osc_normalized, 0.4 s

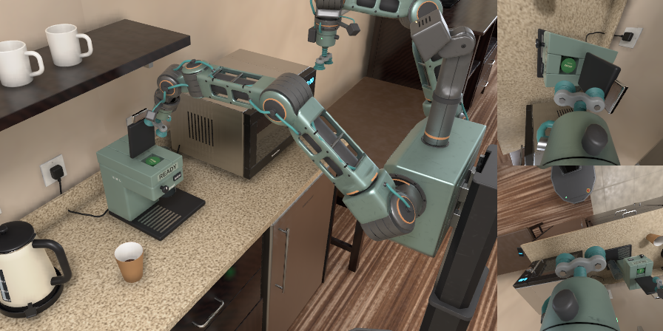R 388 -15 552, 0 0 -100, 0 100 0, 40. L 754 289 377, 46 0 -89, 89 0 46, 40. Camera -138 1138 1073, 46 -69 -57, -83 -56 1

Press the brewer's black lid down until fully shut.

[0.000, 0.000, 0.000, 0.000, 0.000, 0.000, -1.00, 0.154, -0.006, 0.339, -0.011, -0.421, 0.000, -1.00]
